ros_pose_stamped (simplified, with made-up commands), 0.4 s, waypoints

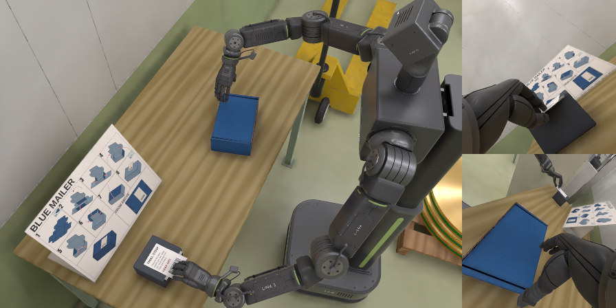R 577 -241 146, -2 -14 -99, 17 98 -14, 81, tips 12 -12 102, 18 90 104, 4 91 104, -11 92 101, -24 89 85. L 590 454 81, 76 -19 -62, -60 15 -79, 4, tips 13 -29 105, 18 -45 106, 3 -46 106, -11 -43 102, -23 -44 92. Base. Camera 361 818 1328, 11 -54 -83, -98 -20 1
right_pose: {position: {x: 0.5766, y: -0.2410, z: 0.1459}, orientation: {x: -0.084, y: -0.994, z: 0.072, w: 0.006}}
right_gripper: {position: 0.0806}
right_thumb: {thumb_x: 0.0123, thumb_y: -0.0122, thumb_z: 0.1022}
right_index: {index_x: 0.0177, index_y: 0.0899, index_z: 0.1039}
right_middle: {middle_x: 0.0039, middle_y: 0.0911, middle_z: 0.1044}
right_ring: {ring_x: -0.0110, ring_y: 0.0924, ring_z: 0.1011}
right_little: {little_x: -0.0237, little_y: 0.0895, little_z: 0.0847}
left_pose: {position: {x: 0.5902, y: 0.4536, z: 0.0806}, orientation: {x: -0.555, y: 0.707, z: -0.343, w: 0.270}}
left_gripper: {position: 0.0039}
left_thumb: {thumb_x: 0.0129, thumb_y: -0.0287, thumb_z: 0.1049}
left_index: {index_x: 0.0178, index_y: -0.0446, index_z: 0.1059}
left_middle: {middle_x: 0.0030, middle_y: -0.0458, middle_z: 0.1059}
left_ring: {ring_x: -0.0109, ring_y: -0.0428, ring_z: 0.1022}
left_little: {little_x: -0.0233, little_y: -0.0441, little_z: 0.0920}
base: {forward: 0.0000, left: 0.0000, turn_left: 0.000}

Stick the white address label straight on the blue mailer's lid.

right_pose: {position: {x: 0.5768, y: -0.2410, z: 0.1458}, orientation: {x: -0.084, y: -0.994, z: 0.072, w: 0.007}}
right_thumb: {thumb_x: 0.0123, thumb_y: -0.0123, thumb_z: 0.1022}
right_index: {index_x: 0.0179, index_y: 0.0911, index_z: 0.1027}
right_middle: {middle_x: 0.0039, middle_y: 0.0913, middle_z: 0.1044}
right_ring: {ring_x: -0.0110, ring_y: 0.0926, ring_z: 0.1011}
right_little: {little_x: -0.0237, little_y: 0.0896, little_z: 0.0848}
left_pose: {position: {x: 0.5910, y: 0.4536, z: 0.0800}, orientation: {x: -0.556, y: 0.708, z: -0.343, w: 0.270}}
left_gripper: {position: 0.0000}
left_thumb: {thumb_x: 0.0129, thumb_y: -0.0385, thumb_z: 0.1018}
left_index: {index_x: 0.0178, index_y: -0.0418, index_z: 0.1038}
left_middle: {middle_x: 0.0037, middle_y: -0.0404, middle_z: 0.1039}
left_ring: {ring_x: -0.0109, ring_y: -0.0395, ring_z: 0.1022}
left_little: {little_x: -0.0235, little_y: -0.0393, little_z: 0.0922}
